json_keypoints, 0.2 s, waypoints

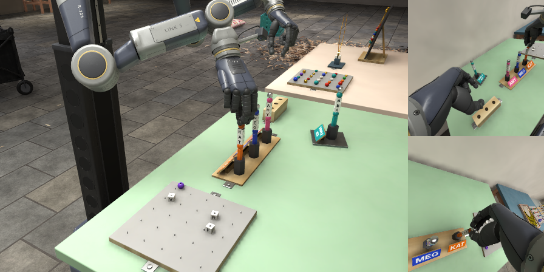R 522 -114 147, 0 1 -100, 78 -62 0, 7, tips 15 34 124, 23 56 125, 6 55 125, -10 41 57, -22 41 52. L 451 302 205, 1 -41 -91, -93 33 -15, 18, tips 15 -23 124, 15 -71 126, 6 -43 74, -10 -40 66, -21 -39 59. Base. Camera 824 -792 487, -45 76 -47, 86 51 0
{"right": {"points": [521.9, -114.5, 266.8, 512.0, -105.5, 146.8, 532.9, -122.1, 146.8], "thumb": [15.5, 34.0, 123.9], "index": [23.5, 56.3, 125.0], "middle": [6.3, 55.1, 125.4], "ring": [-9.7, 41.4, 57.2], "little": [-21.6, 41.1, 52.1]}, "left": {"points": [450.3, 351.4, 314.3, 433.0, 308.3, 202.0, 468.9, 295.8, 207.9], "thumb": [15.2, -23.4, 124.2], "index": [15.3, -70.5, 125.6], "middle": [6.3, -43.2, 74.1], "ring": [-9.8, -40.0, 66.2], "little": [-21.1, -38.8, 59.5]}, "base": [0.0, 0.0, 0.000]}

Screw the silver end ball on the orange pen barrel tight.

{"right": {"points": [522.5, -112.7, 267.2, 517.2, -104.0, 147.2, 527.1, -121.4, 147.2], "thumb": [16.4, 41.4, 121.9], "index": [22.7, 52.4, 124.4], "middle": [5.8, 51.1, 123.6], "ring": [-9.7, 42.1, 55.9], "little": [-21.5, 41.7, 50.8]}, "left": {"points": [450.3, 351.8, 313.9, 433.2, 308.6, 201.6, 468.8, 296.2, 207.5], "thumb": [15.1, -23.0, 124.1], "index": [14.9, -69.9, 124.8], "middle": [6.3, -43.3, 74.3], "ring": [-9.9, -40.0, 65.9], "little": [-20.8, -38.8, 59.5]}, "base": [0.1, 0.0, 0.000]}
